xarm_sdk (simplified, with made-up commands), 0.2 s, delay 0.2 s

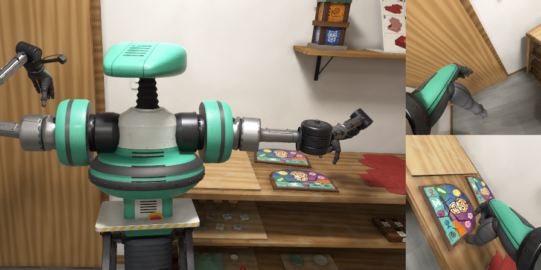R 275 -732 136, 0 -1 -100, 92 39 -1, 35, tips 15 12 124, 15 81 125, 6 44 74, -10 40 66, -22 39 59. L 447 373 329, 1 0 -100, -100 0 -1, 96, tips 15 12 123, 21 -106 124, 4 -106 125, -13 -107 122, -28 -104 102. Base. Camera -942 15 681, 93 -17 -33, -16 -99 5
right.set_servo_cartesian([274.7, -732.1, 136.1, -179.5, 0.5, 113.2])
right.set_gripper_position(311)
right.move_thumb(15.0, 12.2, 124.3)
right.move_index(14.5, 81.0, 125.3)
right.move_middle(6.3, 43.6, 74.0)
right.move_ring(-9.9, 40.4, 66.1)
right.move_little(-21.7, 39.4, 59.0)
left.set_servo_cartesian([446.7, 373.3, 328.8, -179.6, -0.2, -90.0])
left.set_gripper_position(850)
left.move_thumb(15.1, 12.0, 123.1)
left.move_index(21.1, -105.7, 124.2)
left.move_middle(4.0, -106.2, 125.3)
left.move_ring(-12.5, -106.9, 121.6)
left.move_little(-28.1, -104.4, 102.2)
base.move(0.0, 0.0, 0.0)

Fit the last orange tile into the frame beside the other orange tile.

finish()
